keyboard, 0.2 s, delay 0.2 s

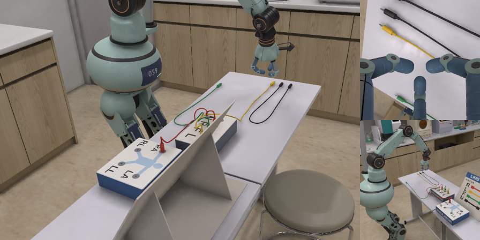R 323 582 1378, 14 95 28, -58 30 -75, 20, tips 0 -18 133, 16 9 133, -16 9 133. Base. Camera 1417, -3 49 87, 100 6 0

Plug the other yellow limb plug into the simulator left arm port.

> d21 f23 w31 i3 q2 l4 x1
